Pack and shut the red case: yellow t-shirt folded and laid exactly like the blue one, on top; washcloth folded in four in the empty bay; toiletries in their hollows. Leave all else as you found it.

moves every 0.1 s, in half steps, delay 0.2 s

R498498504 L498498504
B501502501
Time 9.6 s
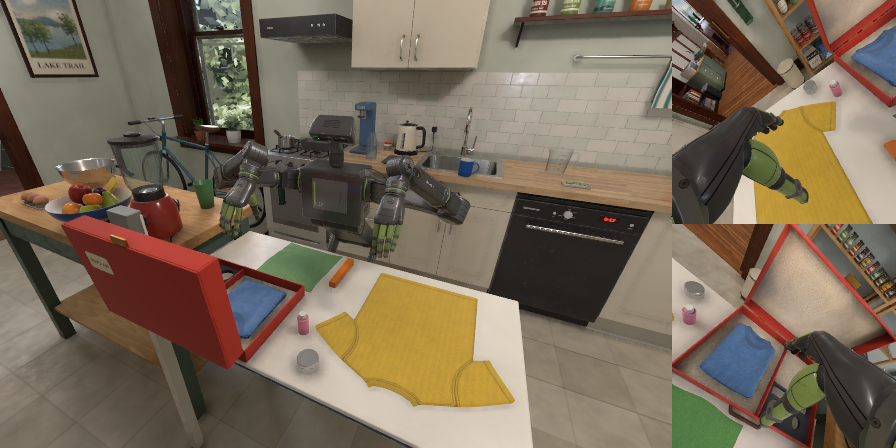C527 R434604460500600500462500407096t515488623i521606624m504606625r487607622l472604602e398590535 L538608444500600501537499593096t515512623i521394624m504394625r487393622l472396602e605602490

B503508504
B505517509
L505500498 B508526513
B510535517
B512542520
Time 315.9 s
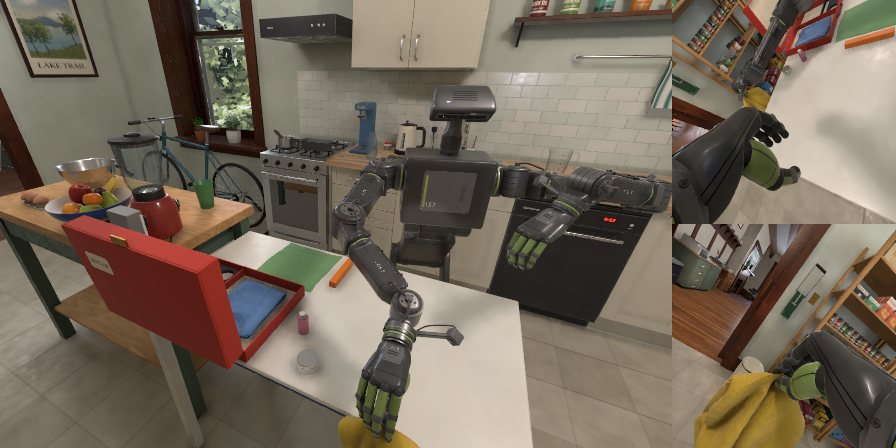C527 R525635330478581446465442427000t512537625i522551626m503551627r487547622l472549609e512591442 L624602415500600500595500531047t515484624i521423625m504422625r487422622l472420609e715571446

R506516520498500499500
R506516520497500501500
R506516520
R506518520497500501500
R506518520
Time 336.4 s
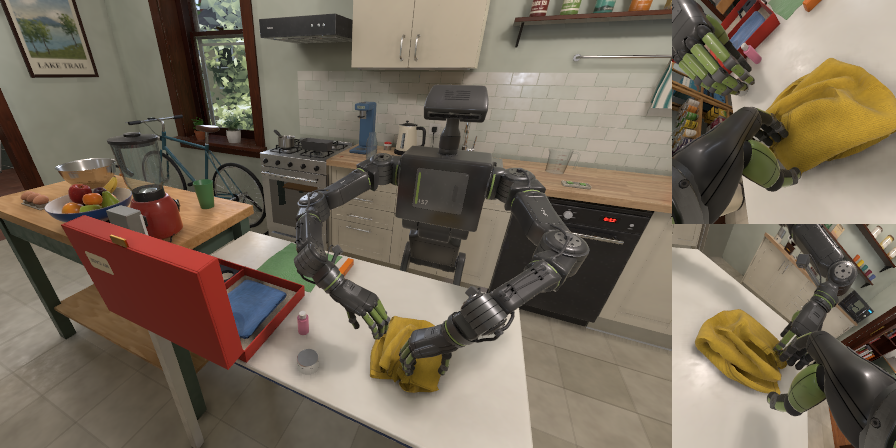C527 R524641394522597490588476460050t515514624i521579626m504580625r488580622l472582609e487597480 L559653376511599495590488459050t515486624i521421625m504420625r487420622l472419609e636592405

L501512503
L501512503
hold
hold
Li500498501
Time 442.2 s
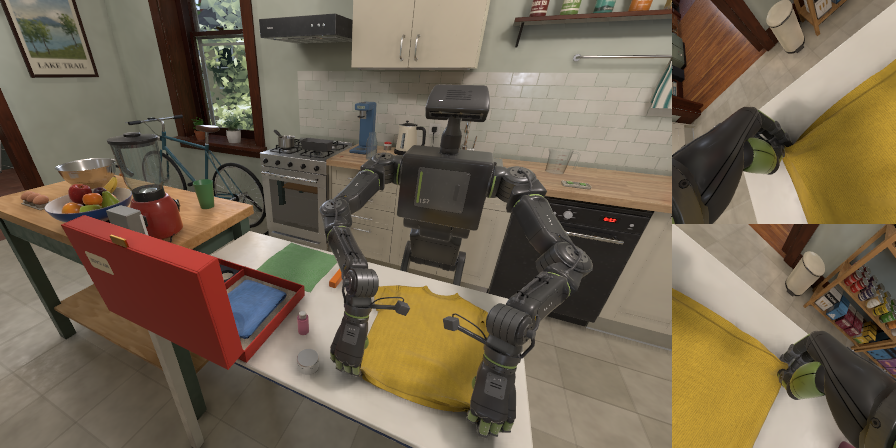C527 R517662382511596524460527412000t517548619i522562626m505544619r486559623l470561611e505597466 L580660353511596524541473587000t510446616i521445623m503434625r487437623l471435610e645603410

R498498499492502503500t500490500i499513500m500511499r501507499l501507499 L499498497492500503500t501512500i500489500
R499498497492500503500t500500499i499509500m500505500 L499500497494500504500t500501500i500493500m500498500
R497500497494500504500t500503500m500502500 L499500497494500504500t499497500
R497500497494500504500r500501500 L499498497492500503500t499497500
R498500499492500503500i500501500m500499500 L499498497492500503500
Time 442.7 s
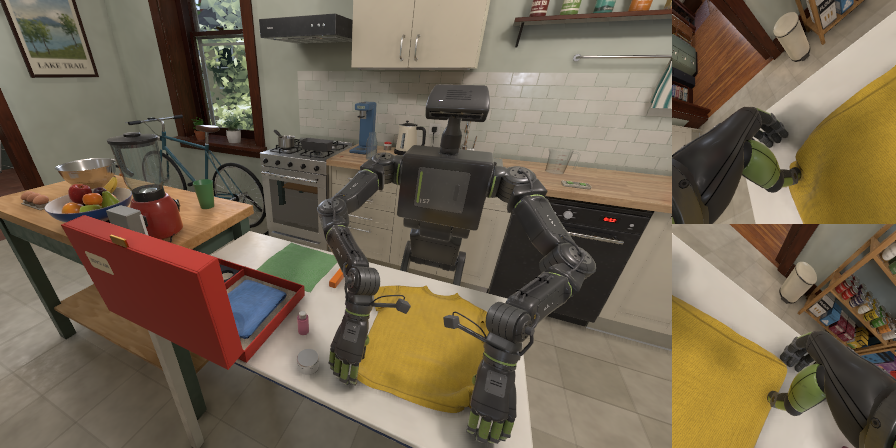C527 R517661381508598517459519411049t515516624i521581625m504578625r488577621l472579610e503598468 L579660352508598518541481589048t516485624i521421625m504423625r487423622l472421609e648604410

R498498499492500503500i500500501e495496502 L498498499494500504500i501500500
R498498499494500504500i500498500 L498498499492500503500i501502500
R497496497495500502500i500498500 L496496498492500503500i500503500
R499484497496500500500i501496500 L497484497i500503500
R499468497497500501500 L497468497
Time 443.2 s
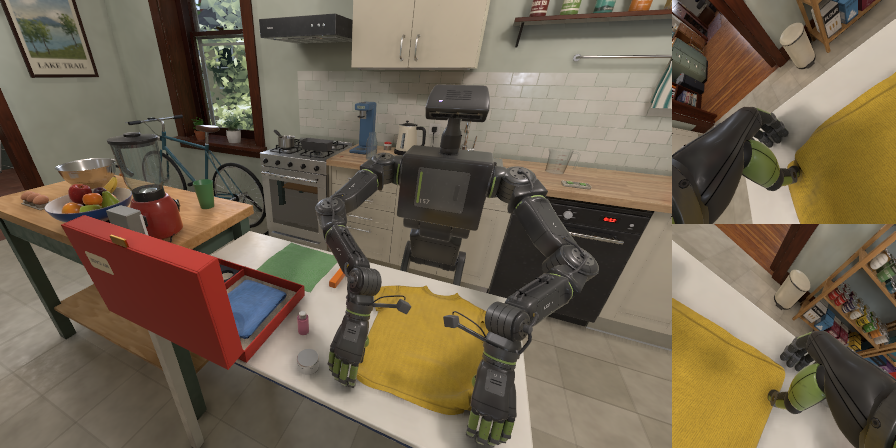C527 R516662379505599511459512410047t515517624i520581625m504577625r488577621l472579609e501597469 L579660350505599510542489590047t515483624i521420625m504423625r487423622l472421609e650605410

R501452503494500504500 L499450502495500502500e510478493
R503444512489500504500i500499500 L504442511489500504500i500501500e527478494
R510438528487500505500 L513438525486500507500
R514444539489500506500 L514444537489500506500
R511466529 L511466529494500504500
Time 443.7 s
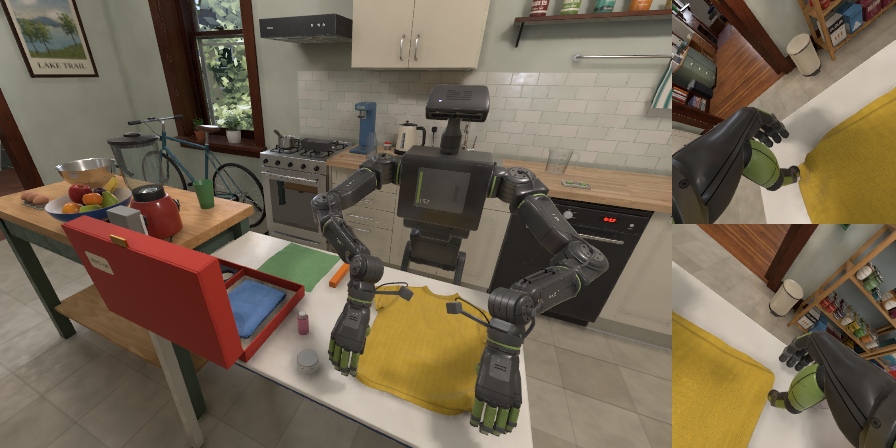C527 R516651379502600504458505409045t515517624i521577625m504577625r488577621l472579609e498594471 L579649350502600504542495591045t515483624i521423625m504423625r487423622l472421609e654601409

R504486511
L500500500
R500500500500500500500
hold
L500496504
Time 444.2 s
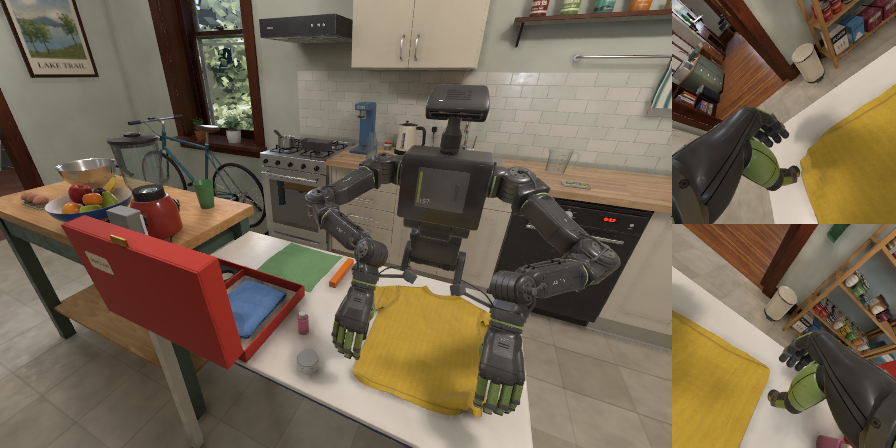C527 R517645384500600500458500409045t515517624i521577625m504577625r488577621l472579609e493591475 L581644354500600500542500591045t515483624i521423625m504423625r487423622l472421609e661600410

hold
hold
R518494514500488500500 L502498501500508500500
R536488527500474500500 L504498500499516502500
R545486533498468499500 L508496501499520502500
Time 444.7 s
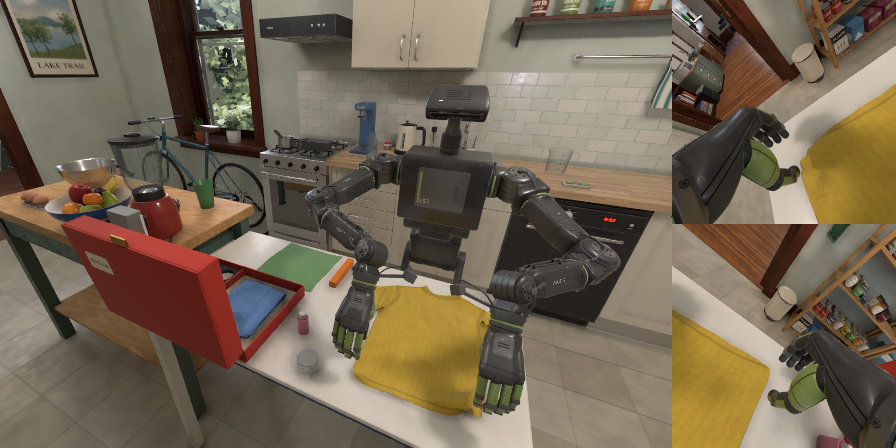C527 R518645384500600500459500409045t515517624i521577625m504577625r488577621l472579609e493591475 L580644355500600500543500590045t515483624i521423625m504423625r487423622l472421609e661600410

R543486532498468499500e485492515 L507496503501522503500
R542488534500468500500 L504496502500522504500
R542486534502468501500 L504498500500520504500
R543486532500468500500 L506498501499520502500
R543486532500468500500 L506498501499522502500
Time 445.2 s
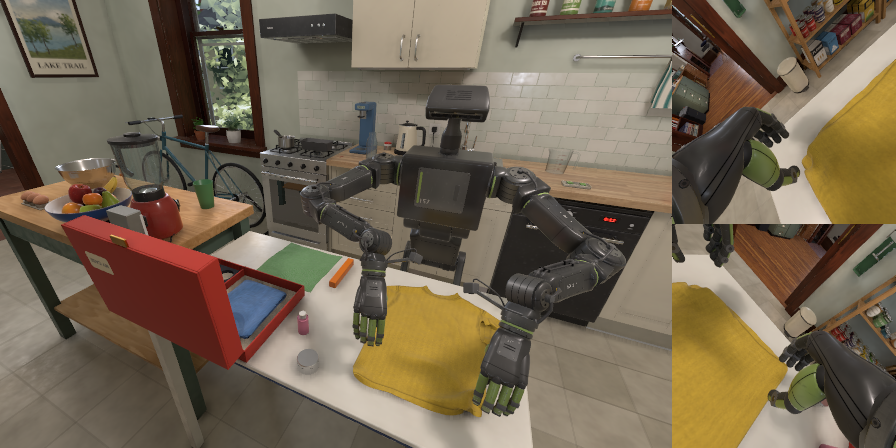C527 R530642392500600500487500401045t515517624i521577625m504577625r488577621l472579609e488590479 L582643354497600500559501580045t515483624i521423625m504423625r487423622l472421609e665600410

R543488532500468500500 L506496501501522503500
R543486532500468500500 L506496501501520503500
R542488534500470500500 L506496501499520502500
R543488532500470500500 L506498501499520502500
R543486532501468498500e497488501 L504498502500520504500
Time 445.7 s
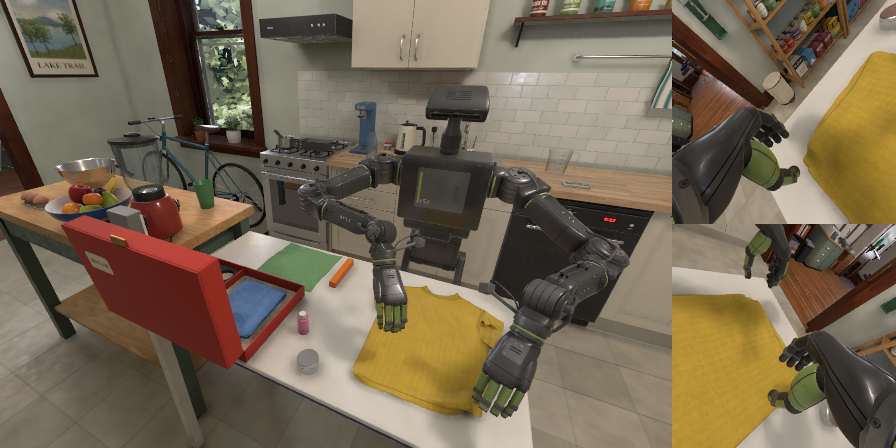C527 R541639400500600500518500402045t515517624i521577625m504577625r488577621l472579609e486589482 L583643354495600502574502567045t515483624i521423625m504423625r487423622l472421609e667600411

R544486530501468498500 L504498502500522504500
R553494528500470500500 L505500502499522502500
R567500523500472500500 L503502503499522502500
R570502520500472500500 L503502503499522502500
R570502520500472500500 L504500502498520504500
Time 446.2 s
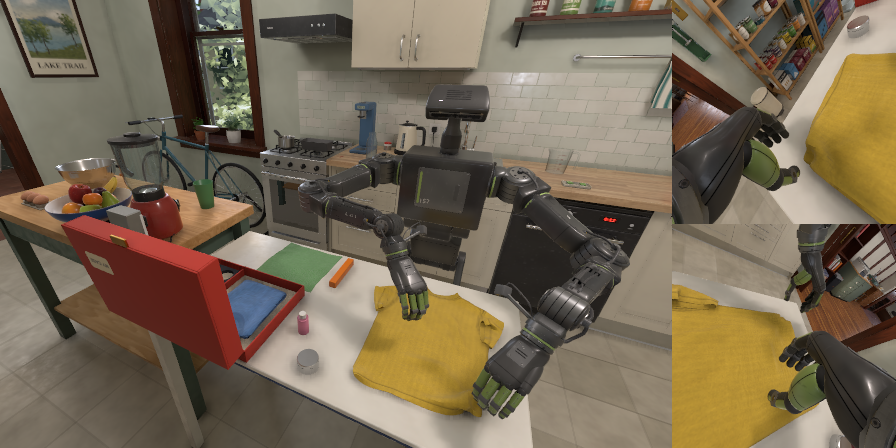C527 R555637408500600500545500411045t515517624i521577625m504577625r488577621l472579609e486587481 L584644354493600502586505551045t515483624i521423625m504423625r487423622l472421609e668601411

R570502520500472500500 L503500503498520504500
R572502520500472500500 L503500503498522504500
R570502520500474500500 L503502503499522502500
R570502520501474498500e533500469 L503502503499520502500
R570500520501472498500 L500500504498520504500
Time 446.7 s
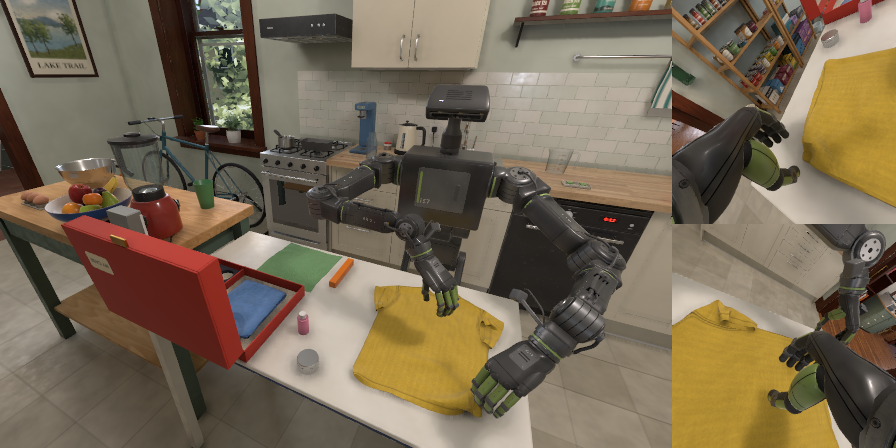C527 R574638412499600500567501426045t515517624i521577625m504577625r488577621l472579609e494589474 L585644354490599503594508532045t515483624i521423625m504423625r487423622l472421609e666602412

R568500519498472499500 L500502504498522504500
R569500521498474499500 L503502503499522502500
R569502521500474500500 L503500503499522502500
R568502519500472500500 L501500503499522502500
R564502519500474500500 L501500503499520502500
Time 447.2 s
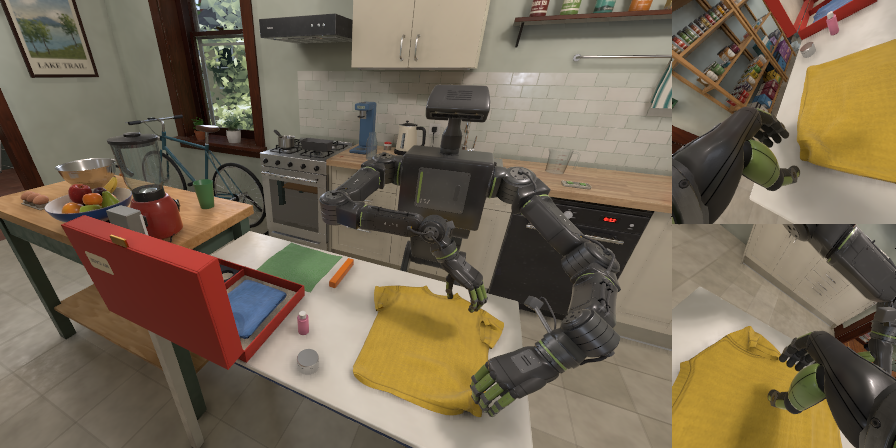C527 R593639417500600500583500445045t515517624i521577625m504577625r488577621l472579609e504590465 L586645354488599504599511512045t515483624i521423625m504423625r487423622l472421609e663603411

R540500513498484499500 L500498504499512502500
hold
hold
hold
R492518508502510501500
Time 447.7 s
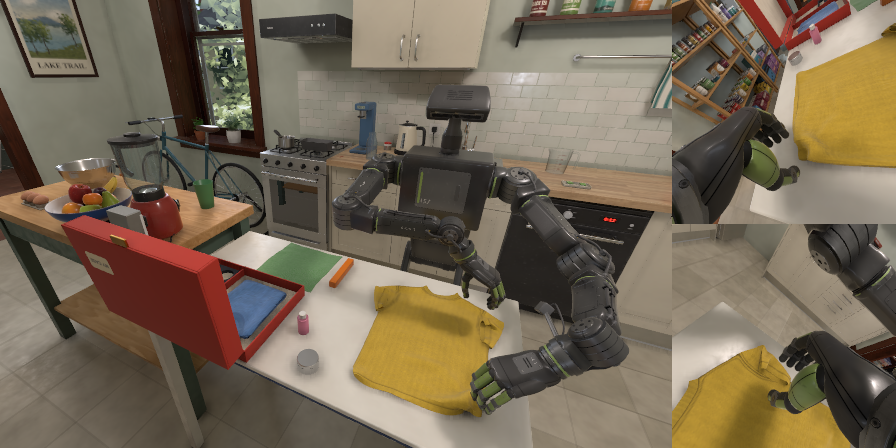C527 R604640420500600500591500458045t515517624i521577625m504577625r488577621l472579609e513591460 L586646355487599505599513501045t515483624i521423625m504423625r487423622l472421609e659603410

R487538514503520503500 L499498502
R486548516503524503500
R486548518503522503500e494520508
R484546517503522503500e494518508
R485544515503522503500
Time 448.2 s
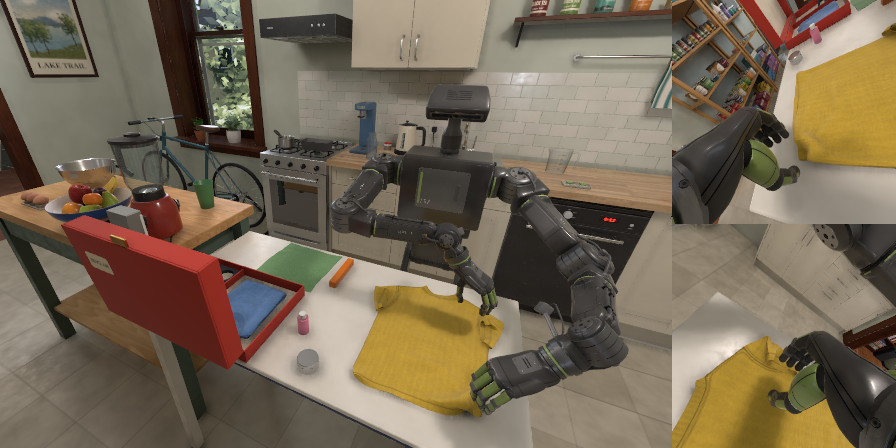C527 R602648422498600502584503446045t515517624i521577625m504577625r488577621l472579609e511594461 L586646354487599505599513501045t515483624i521423625m504423625r487423622l472421609e659603410

R492536509501514503500
R498526505
R499522502
R502520501
R506510496
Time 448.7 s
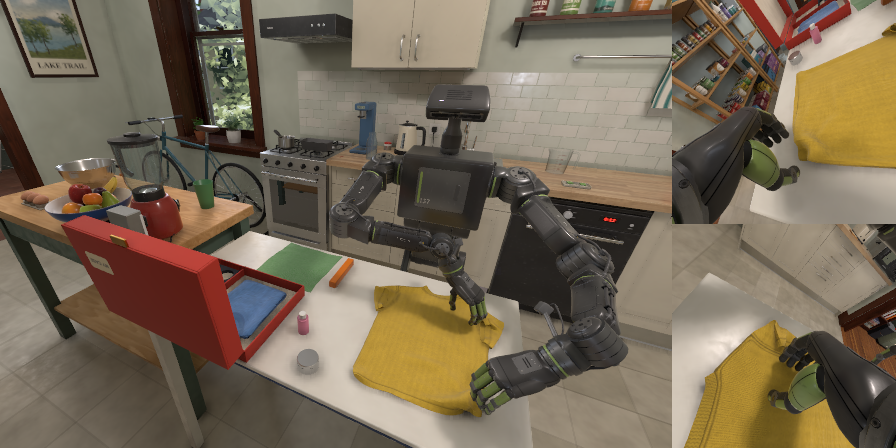C527 R599658425496600504577505436045t515517624i521577625m504577625r488577621l472579609e511600464 L586646354487599505599513501045t515483624i521423625m504423625r487423622l472421609e659603410

R513502490
R516498488
R516498488
R516496488
R516496488
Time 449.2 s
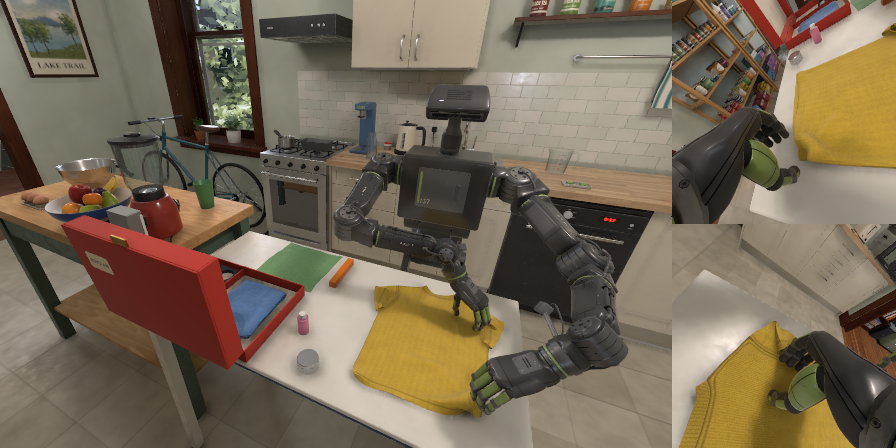C527 R602661422496600504577506436045t515517624i521577625m504577625r488577621l472579609e514601462 L586646354487599505599513501045t515483624i521423625m504423625r487423622l472421609e658603410

R516496488
R516498488
R516498488
R516498488
R516498488
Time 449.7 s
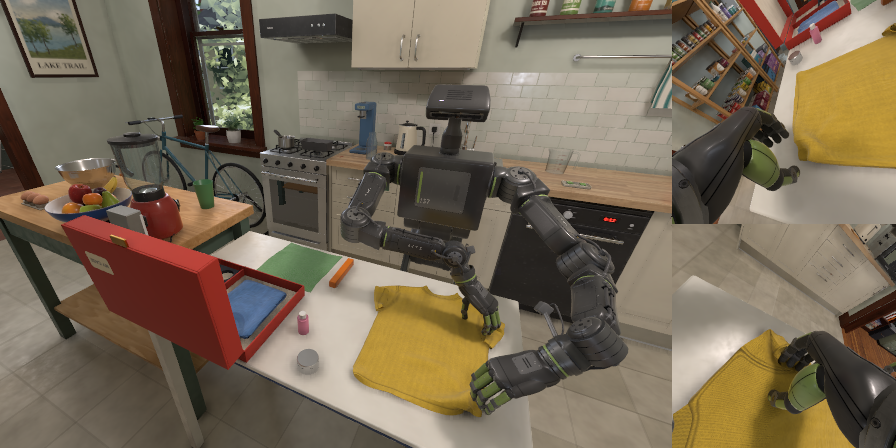C527 R607661418496600504577506436045t515517624i521577625m504577625r488577621l472579609e519602460 L586646354487599505599513501045t515483624i521423625m504423625r487423622l472421609e658603410

R516498489
R516498488
R516498488
R516496488e520512498
R516496488e524520500
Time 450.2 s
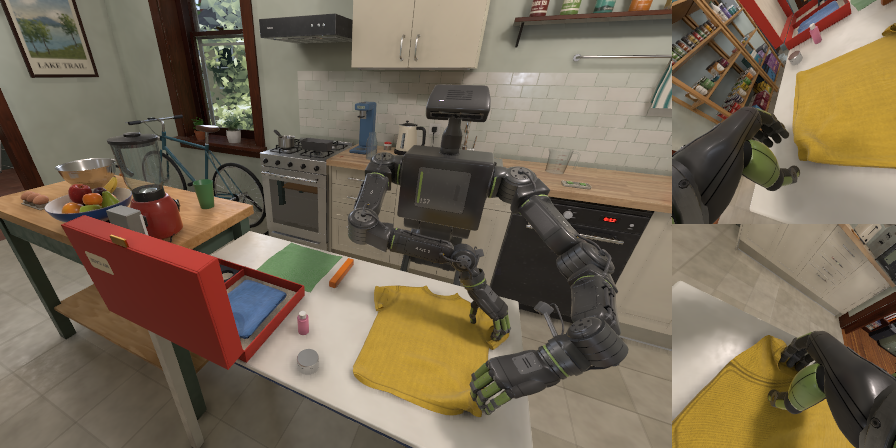C527 R612661414496600504577506436045t515517624i521577625m504577625r488577621l472579609e525602458 L586646354487599505599513501045t515483624i521423625m504423625r487423622l472421609e658603410

R516498488
R516498488
R516498488
R516498488
R516498489
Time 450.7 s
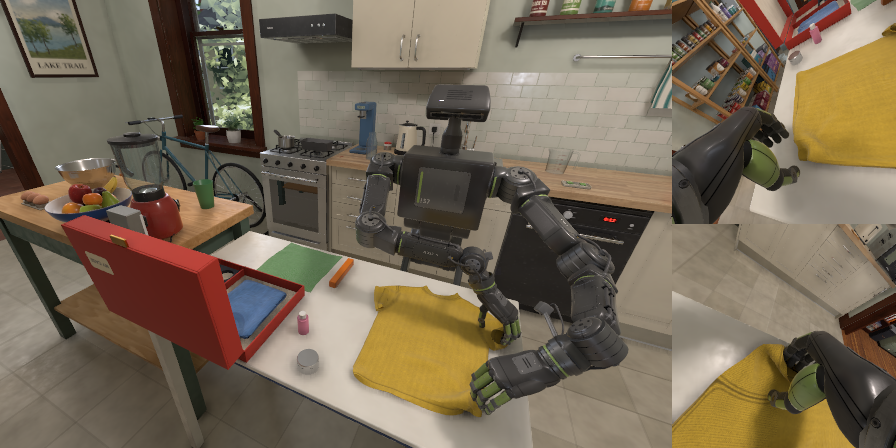C527 R616661410496600504577506436045t515517624i521577625m504577625r488577621l472579609e531604457 L586646354487599505599513501045t515483624i521423625m504423625r487423622l472421609e658603410

R516496489
R516498488
R516496488
R512488492
R510478493
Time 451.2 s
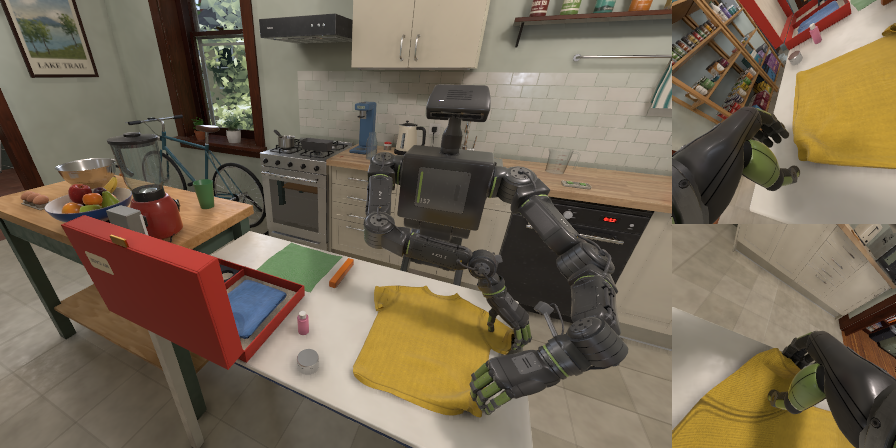C527 R621661406496600504577506436045t515517624i521577625m504577625r488577621l472579609e537604456 L586646354487599505599513501045t515483624i521423625m504423625r487423622l472421609e658603410

R507474494
R508476497
R504484500
hold
hold
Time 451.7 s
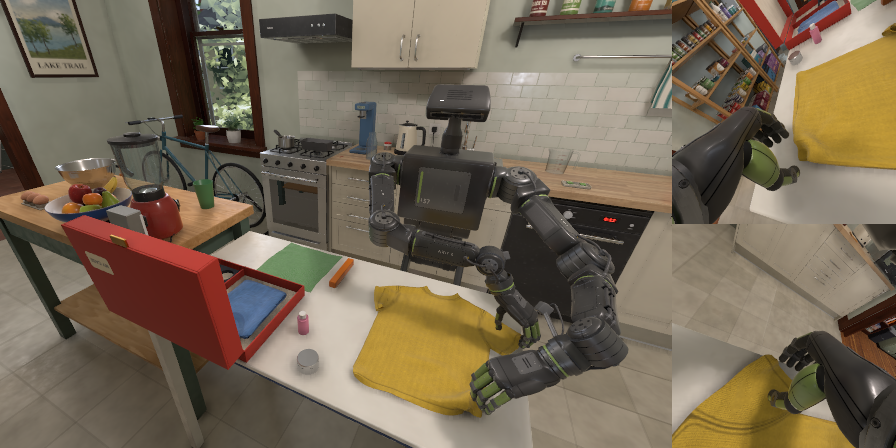C527 R624656404496600504577505436045t515517624i521577625m504577625r488577621l472579609e540602454 L586646354487599505599513501045t515483624i521423625m504423625r487423622l472421609e658603410

hold
R508502501t500503500i500499500m500499500r500497500l500498500 L496510509499506497500t500497500i500501500r500502500l500502500
R518504499500498500500t501513498i500494499m500497499 L495522515497512497500t501487498i499506499m500503499
R522506499498496499500t500505499i500498500m500499500r500498500 L495528517496514494500t500495500i500502500m500501500
R520506498498496499500t501513497i500493499m500496499 L495526517496514494500t501485497i500508499m500505499
R520506498497496501500t499494501i500501501m500499501 L492526518496516494500t499506501i500499501m500501501
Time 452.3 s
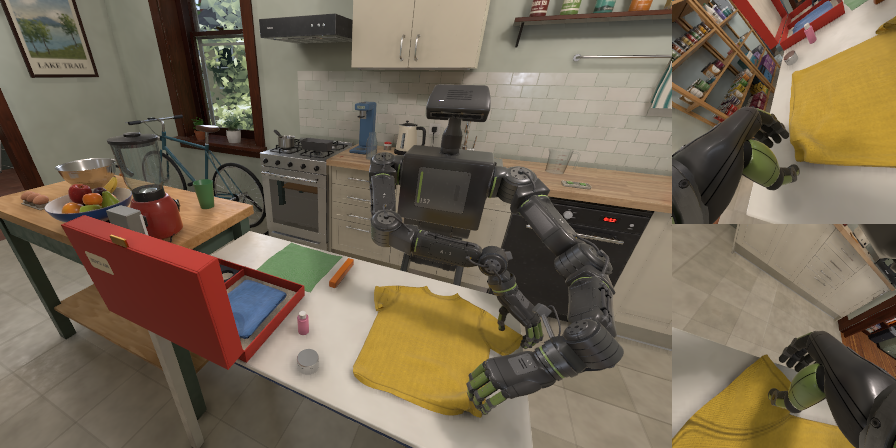C527 R626656403496600504577506437039t516521624i521575625m504576625r488575621l472578609e543602454 L585648356488599505599512496040t515479624i521425625m504424625r487424622l472423609e657604411

R520506500499496502500 L493524516496514494500
R511508500 L495522511497508497500
R503510503 L499518506
R498512504 L498516504e494500499
R499512502 L498516504
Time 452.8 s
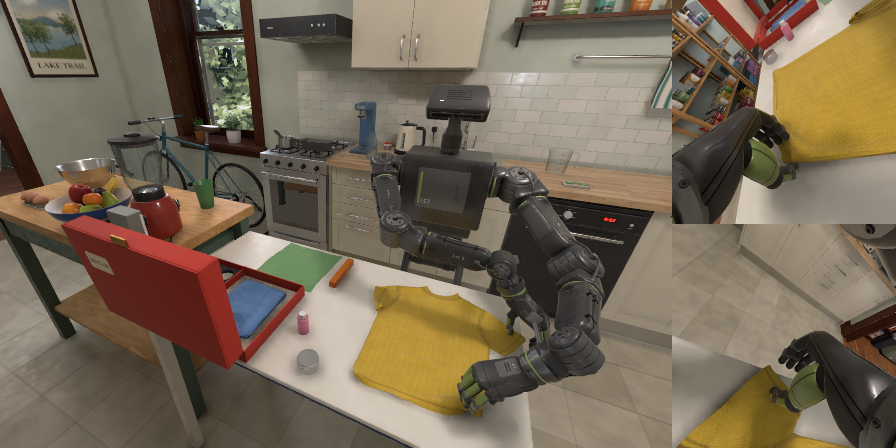C527 R631658402495600503579506439038t515521624i521574626m504574626r488575621l472578609e549602454 L584655359494600503599507485038t515479624i521427625m504426625r487425622l472423609e654606411

R497510501 L499516502500500500500
R499510502 L501516503
L501508503
hold
hold
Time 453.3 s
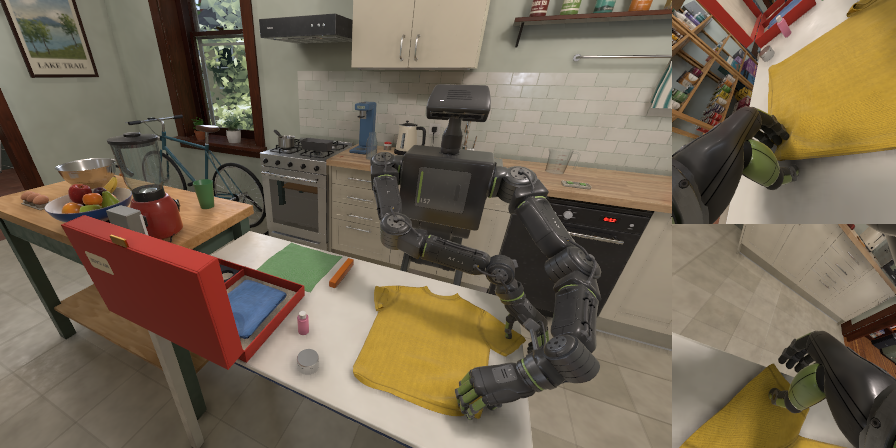C527 R631662402495600503579506439040t515519624i521574626m504574626r488575621l472577609e549604455 L584660359493600503598507484040t515481624i521426626m504426625r487425622l472423609e652607411

Lt501500501
Rt500505500i500494500m500494500r500495500l501496500 L500508504t500495501i500505500m500505500r500505500l500505500
R498502504 L500506504t500495500
Rt500505500i500494500m500494500r500495500l500496500 L500506504t500494500i500506500m500505500r500505500l501505500
R496502505t501505500i500494500m500494500r500495500l500496500 L497504503503500503500t500493500i500506500m500505500r500505500l501505500
R494502504503500503500t501505500i500494500m500494500r500495500l500496500 L494504504504500506500t500494500i500506500m500505500r500505500l500505500
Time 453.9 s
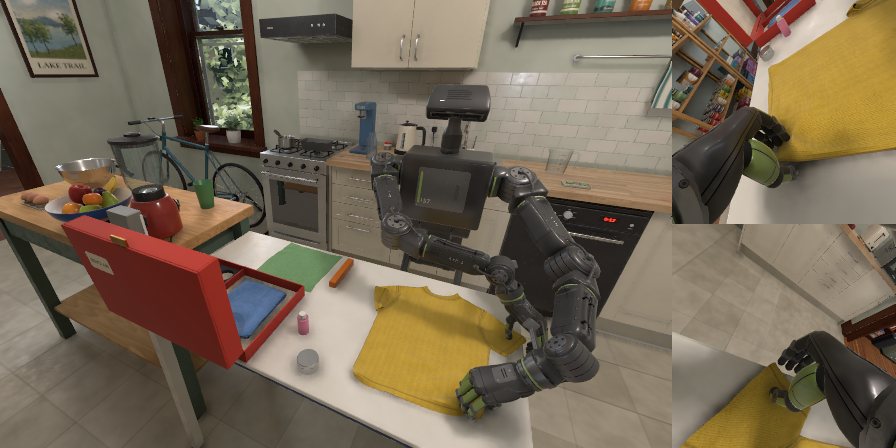C527 R631663403495600503579506439033t514522624i521570626m504570626r488571621l473574609e549605455 L584660359494600503599506484036t515480625i521430626m504429625r487429622l472427609e652606411

R493502506504500506500t501505500i500493500m500494500r500495500l500495500 L494504504504500506500t500494500i500506500m500505500r500505500l500505500
R493502506501500507500t500505500i500493500m500498499r500495500l500495500 L495506507504500506500t500493499i500506500m500505500r500505500l500505500
R492504508503500508500t500505500i500493500r500495500l500495500 L493506506502500505500t500493499i500506500m500505500r500505500l500505500
R490504509504500506500t500505500r500495500l500495500 L491506505502500505500t500493499i500506499m500505500r500505500l500505500
R490504509504500506500t500505500i500498499r500495500l500494500 L491504505503500508500t500495500i500506500m500505500r500505500l500505500
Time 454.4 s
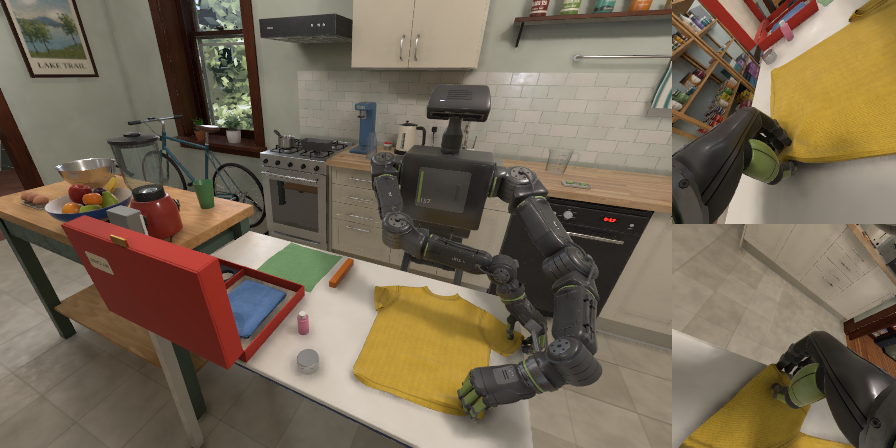C527 R630662403492600504579509440021t515528625i521560626m504567627r488564622l472568609e550604455 L583660359490599506598511484021t515474625i521438626m504437625r487436622l472434609e651607411

R487506510505500509500t500505500r500495500l500494500 L493504506503500508500t500496500i500505500m500504500r500505500l500505500
R487506510505500509500t500505500m500496498r500495500l500494500 L495504507504500506500t500496500i500505500m500504500r500505500l500505500
R487508510505502509500t500505499m500496498r500495500l500494500 L495506507504500506500t500496500i500506499m500504500r500506500l500505500
R486508511505502509500t500505500m500496498r500495500l500494500 L493506506504500506500t500495500i500506499m500504500r500506500l500505500
R484510511507500510500t500504500m500496498r500495500l500494500 L492506508504500506500t500495500i500505499m500504500r500506500l500505500
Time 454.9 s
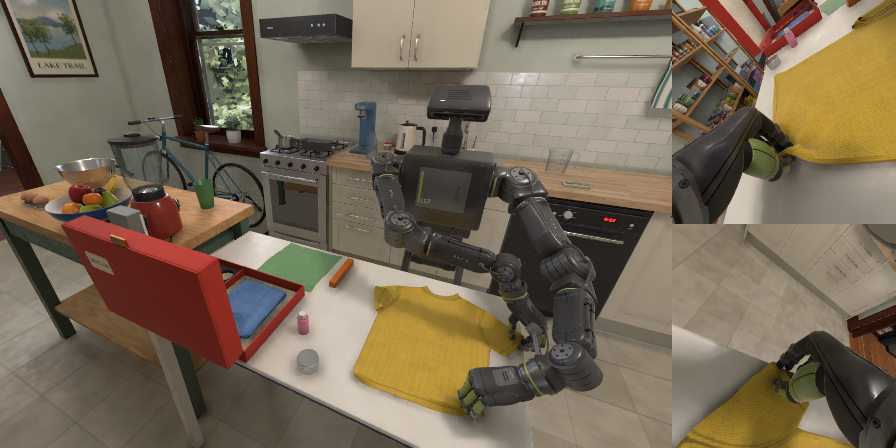C527 R630662404487599506579514440018t515535625i521564627m504571627r488556622l472559610e551602454 L581660359484598508597517485006t515467624i521447626m504444625r487444622l472442609e650608412

R484510511507500510500t500503500m500496498r500495500l501494500 L492508508504500506500t500494500m500504500r500505500l501505500
R484512511507500510500t500504500m500496498r500496500 L493508506t500497500m500505500l501504500
Rt500505500m500496498 L495508507501500503500t500496499i500502499m500503500
Rt500505500m500496499 Lt501479492i499512495m500505497
Rt500504500m500497499 Lt504463482i497520490m501509494
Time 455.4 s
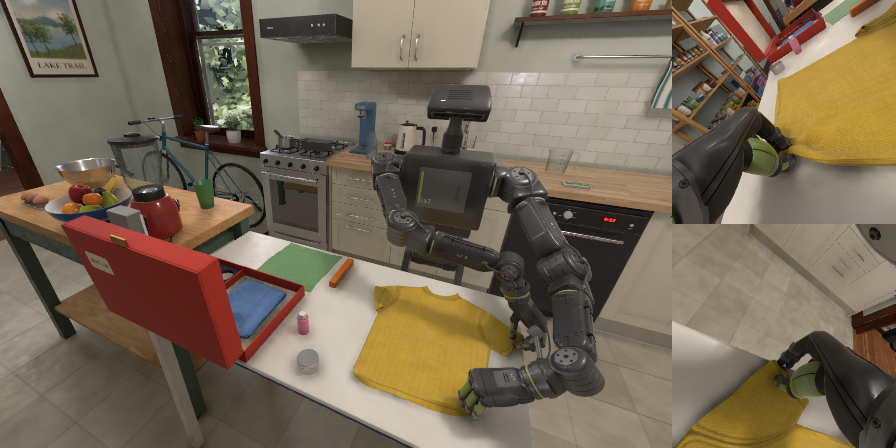C527 R629661404483598509578519441016t515541624i521569628m504576627r488548622l472550610e553601454 L580659359479597511596522485000t516465626i521449626m504449626r487452622l472450609e648608412

Rt501506497i499486496m500495498r500511500l499506500 Lt506452471i496526485m501512492
Rt503522489i499476493m500490497r500513500l500513500 Li495526486
Rt505537478i498466487m500483495r500509500l500510500 Lt506454472
Rt505534478i498463486m501482495 Li496528485
Rt505525483
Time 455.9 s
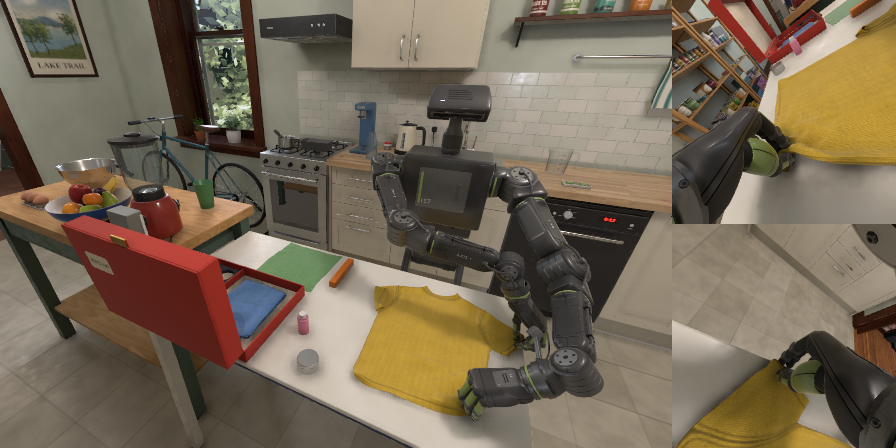C527 R629661404483598509578519441004t516553621i521569627m504576626r487556622l472555610e553601454 L580660359478597511596523485000t516463625i522449626m505451625r487453622l473451609e648609412

R483512514503502508500t505514490
Rt505511492
hold
R479512513t506511491m500485495
R479502513503500503500e495494498 L498502505498500495500
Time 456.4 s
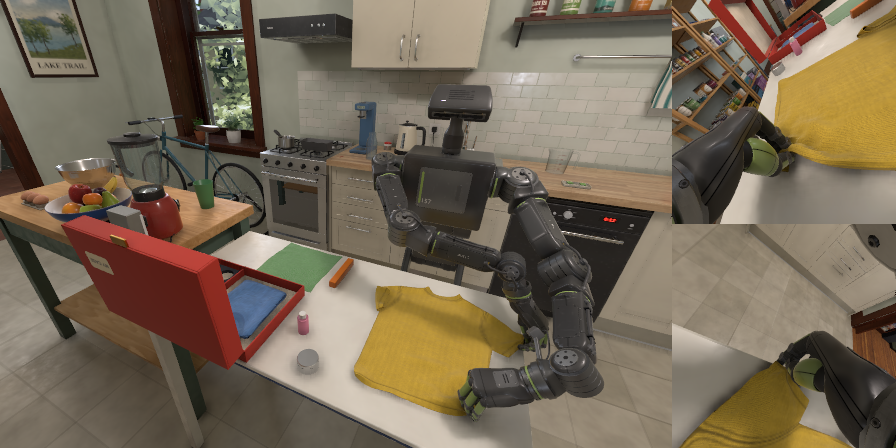C527 R630661404482598508578519440000t514572612i524565627m504573626r487559622l473560610e554601454 L580660359478597511596523485000t516462625i522449626m505451625r487453622l473451609e648609412

R479488513502500501500 L494496504496500489500
R482486512t505512491i495464485 L494494504
Rr500499500 L496494505497500497500
Ri497479490
Rt501476512i499499502m501499502r500495500l500494500
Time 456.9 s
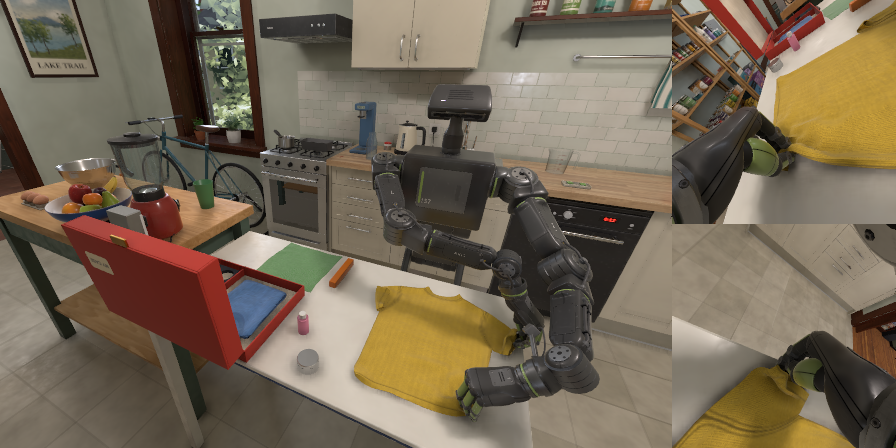C527 R626660405483598509578519440000t514571613i523554624m503563623r487558622l473560610e550599453 L578659359483598509597518485000t516462625i522449626m505451625r487453622l473451609e647608412

Rr500495500
Ri499494500m501497501r500494500l500494499
Ri498489497m501495500r500494500l500494499
Rm501495500r500494500l500495500
Rm501494500
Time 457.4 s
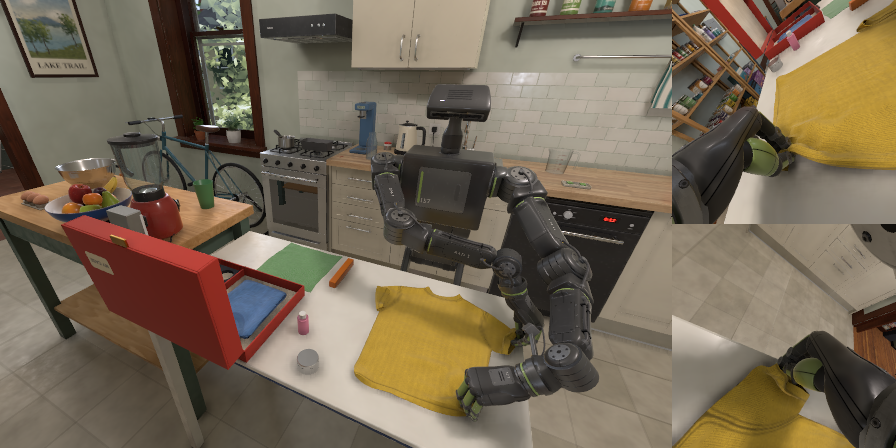C527 R627660406482598509578520440000t514564618i523558628m503561625r487553622l472554609e551599453 L579659359483598509597518485000t516462625i522449626m505451625r487453622l473451609e648608412

Rm501493499
Rm501492499
Rm501491498
Rm501491498
Rt503506497i497487495m501491495
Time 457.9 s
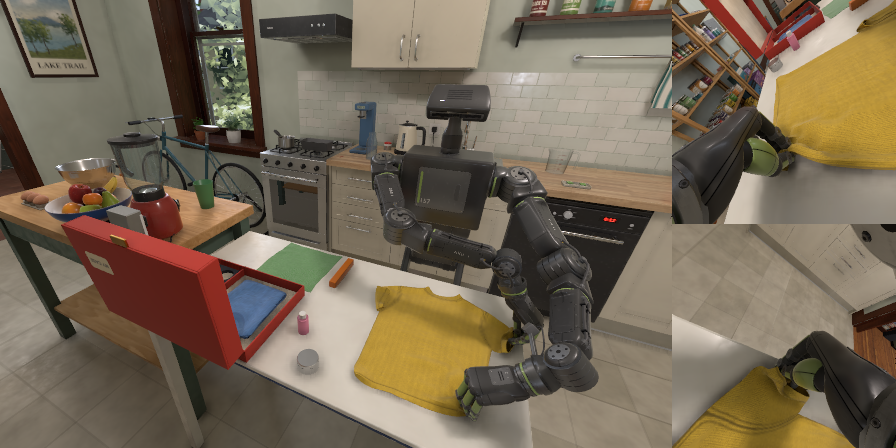C527 R627660406482598509578520440000t514559620i523554627m503556627r487547622l472549609e551599453 L579659359483598509597518485000t516462625i522449626m505451625r487453622l473451609e648608412

Rt505522487i496478490m502487492
Rt507532478i495472486m502484490
Rt507530479
hold
hold
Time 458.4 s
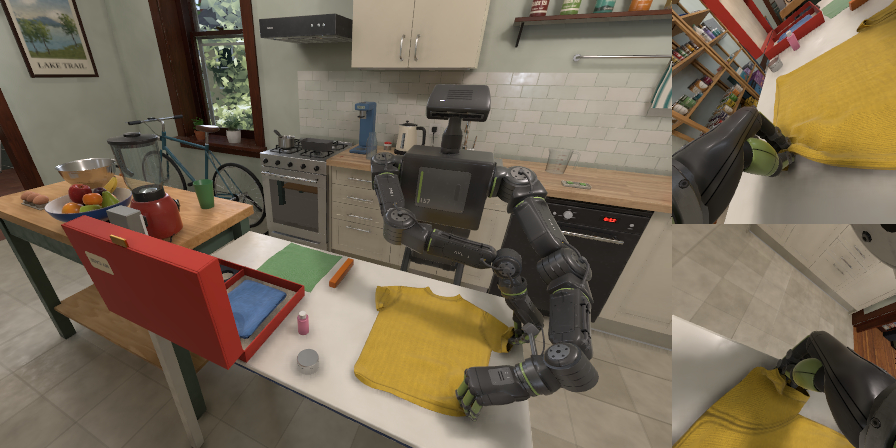C527 R627660406482598509578520440000t514562619i523551626m503553627r487547622l472549609e551599453 L579659359483598509597518485000t516462625i522449626m505451625r487453622l473451609e648608412

hold
Rt508527480
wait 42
R496482505497500497500 L498492505497500497500
R492468508496500494500 L495486507496500494500
R487464510497500492500 L493484506497500492500
R486466511497500492500 L493486506497500492500
R484468511497500492500 L494486504496500494500
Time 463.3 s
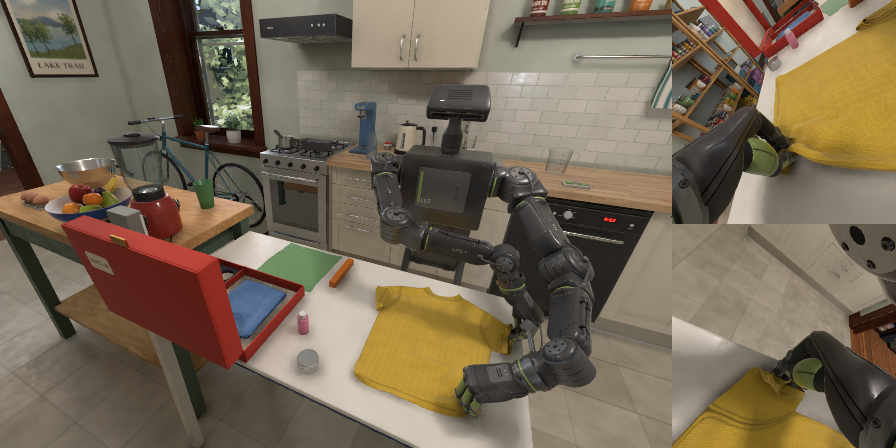C527 R626657406484598508578517440000t513563618i523551626m503553626r487547622l472549609e548598453 L579658360485599507598516485000t516462625i522449626m505451625r487453622l473451609e649607411

R483470510496500494500 L496486505496500494500
R482470512496500494500 L493488506496500494500
R479472513497500492500 L492488508496500494500
R477474514497500492500 L492488508496500494500
R476476516496500494500t501483507i499499499m501498499r500504500l500502500 L493490506496500494500
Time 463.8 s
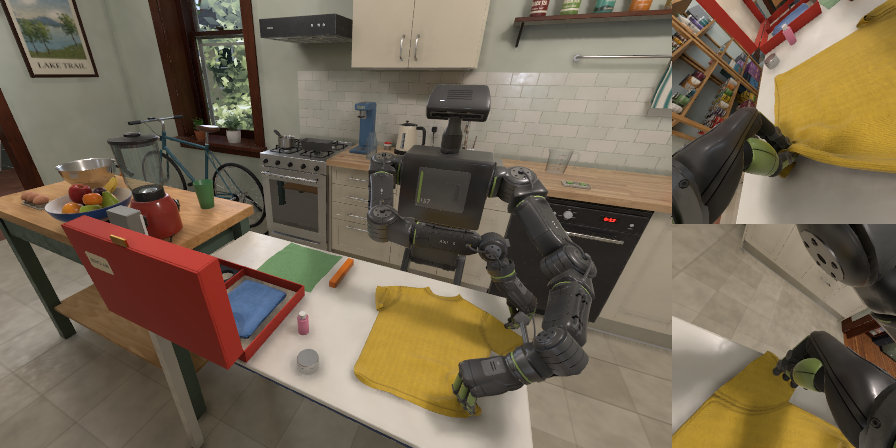C527 R622648408492600504579509440000t513563618i523551626m503553626r487547622l472549609e539597453 L577656360492600504598508484000t516462625i522449626m505451625r487453622l473451609e649605411

R484484511t501480507l500504500 L496492505
Rt500481507i499499498 L496494505499500497500
R501498503i500498498l500502500
Rt499484505i500499499
Ri501500500
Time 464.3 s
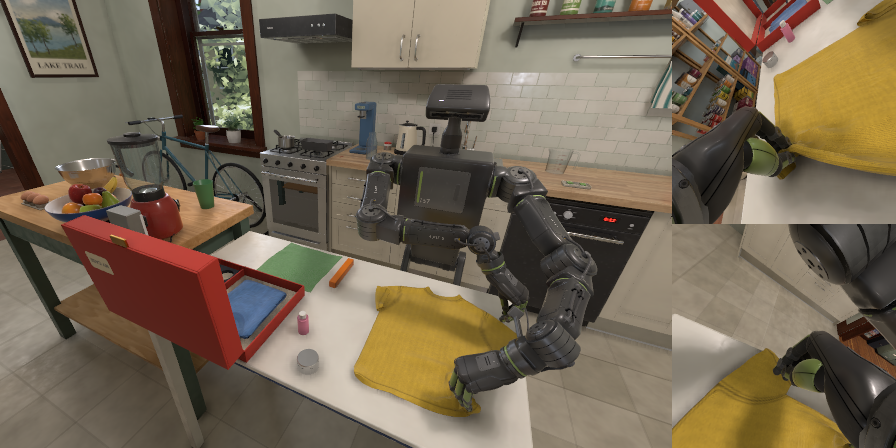C527 R618644410495600502579505439000t514558621i523552625m503553627r487551622l472553609e531597455 L576654361496600502599504484000t516462625i522449626m505451625r487453622l473451609e649604410

Rt498485504m500498499
Rt498485504i501501501
Rt498489503i501499501m500497499
Rt498490503m501497499 L501498503
Rt497490503
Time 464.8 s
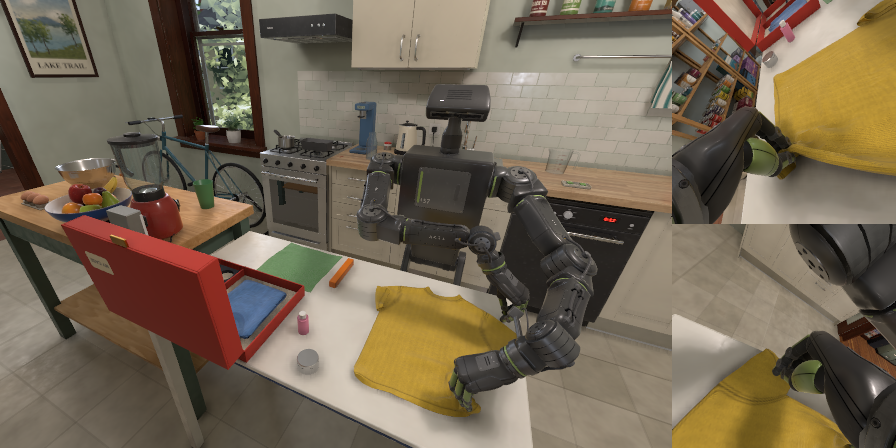C527 R618644410495600502579505439000t514556620i524550625m503553627r487551622l472553609e532597455 L576654361496600502599504484000t516462625i522449626m505451625r487453622l473451609e649604410

Rt497490503i500501501
hold
Rt496489503i501502501m500499499
hold
hold
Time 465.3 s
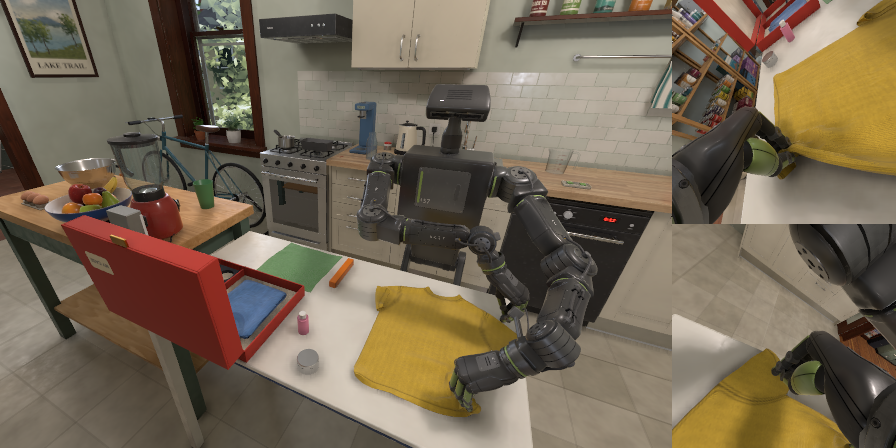C527 R618644410495600502579505439000t514553620i525550626m503552627r487551622l472553609e532597455 L576654361496600502599504484000t516462625i522449626m505451625r487453622l473451609e649604410

Rt496491503
Rt496492502m500499499
hold
R499498502i502501500
R503506499t496485503i502507502m500505500r500506500l499506501
R506514496499502497500t496475504i503516503m500515501r500512500l498514501
R507518494t496471502i500522501m500520500r500522501l500515500
R508516492498502499500t500481501i499518500m501514499r500516500l501514499
R508516492500504500500i497511498m501508499l501509499
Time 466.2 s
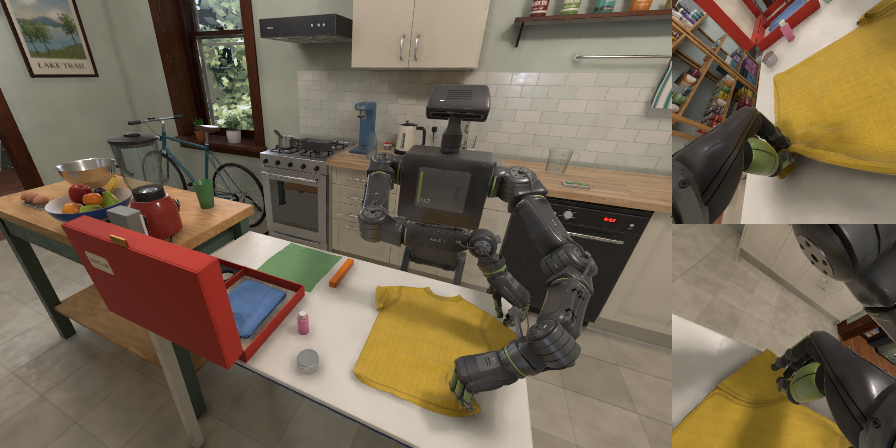C527 R619647409496600502579504439011t510534623i528560628m503561626r487559622l471562610e532598455 L576654361496600502599504484000t516462625i522449626m505451625r487453622l473451609e649604410

R507516494t502497501i497504499l501506499
R507516494498502499500t502500500i498500498
R507516494498502499500i498499499e512502499
R507518494498504499500t502501500
R508516492i498500500
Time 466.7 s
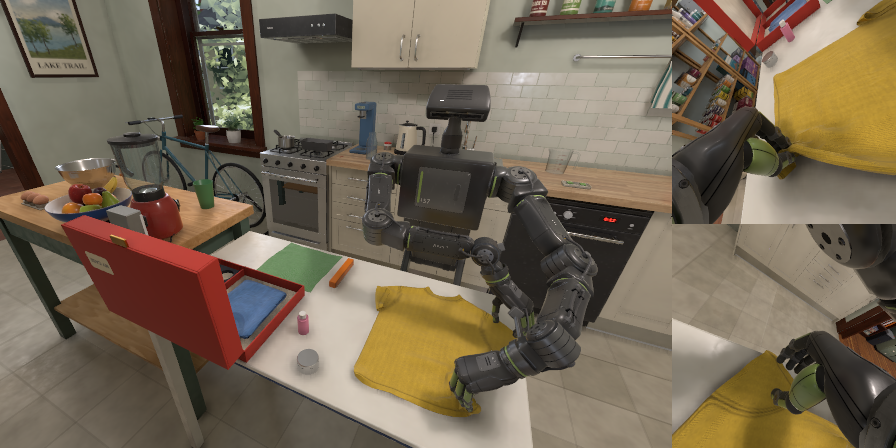C527 R622652407496600502578504437037t512520624i524573626m504572625r487572622l473575609e536600455 L576654361496600502599504484000t516462625i522449626m505451625r487453622l473451609e649604410

R510518493500502500500
R507518494500502500500
R507516494498504499500t501500501
R507514494i499499500
R503516497
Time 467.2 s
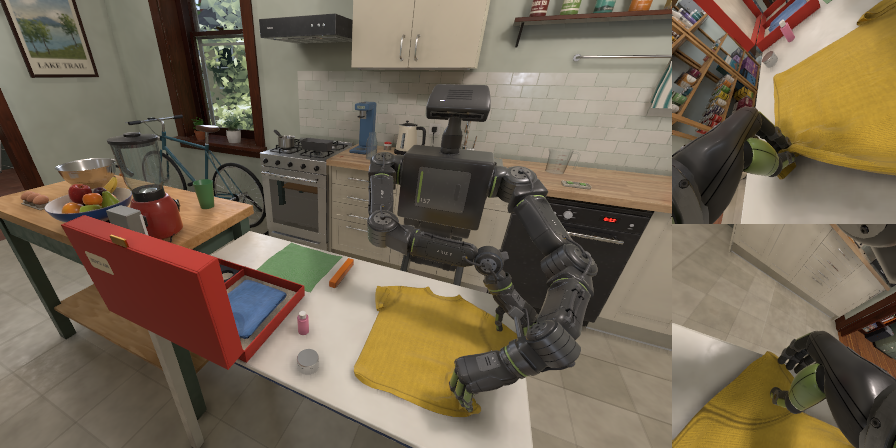C527 R624657404496600502576504435036t514521624i522573626m504572625r487572622l473575609e539602455 L576654361496600502599504484000t516462625i522449626m505451625r487453622l473451609e649604410

R499516502
R499516502t501500500
R499514502
R498508504
Ri500501500
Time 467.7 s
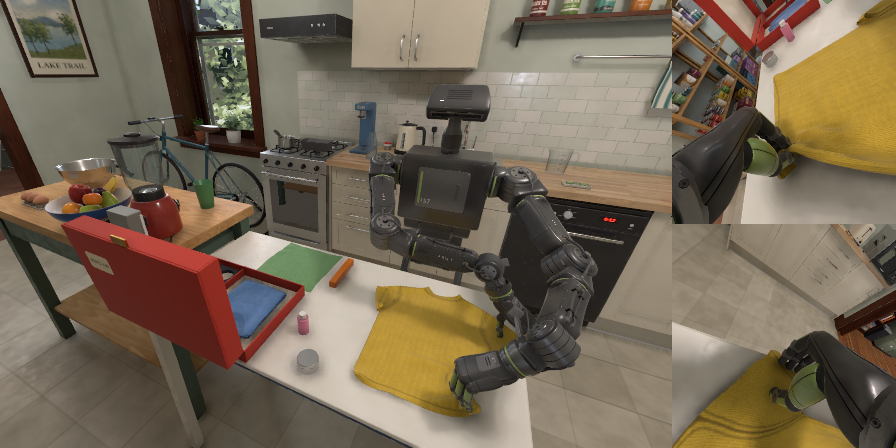C527 R625662403497600501575503434036t515521625i521572626m504572625r487572622l473575609e541605456 L576654361496600502599504484000t516462625i522449626m505451625r487453622l473451609e649604410

Rm501501500
R498504504
Rt500506500i500495500m500496500r500494500l500495500
hold
R496502505i500495500m500496500r500494500l500495500
Rt500505500i500495500m500496500r500494500l500495500
Rt500505500i500495500m500496500r500494500l500495500
